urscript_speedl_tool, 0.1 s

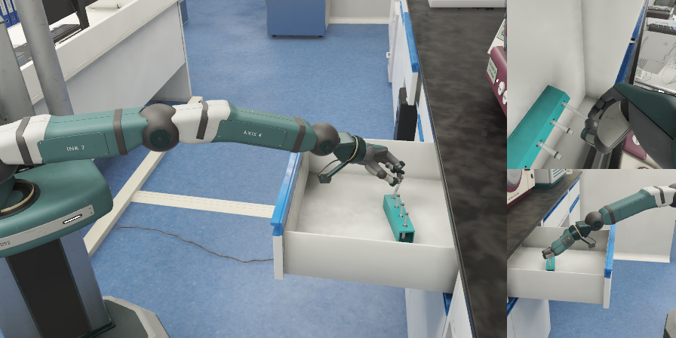R 323 653 938, 72 52 -45, 49 7 87, 0, tips 18 36 106, 19 53 108, 7 44 67. Camera 749, -3 54 84, 100 5 0

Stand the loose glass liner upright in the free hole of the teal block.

speedl(in_tool([0.005, 0.001, -0.009, 0.00, 0.00, 0.00]), a=5)
rq_move(255)
set_thumb([0.000, 0.000, 0.000])
set_index([0.000, 0.000, 0.000])
set_middle([0.000, 0.000, 0.018])
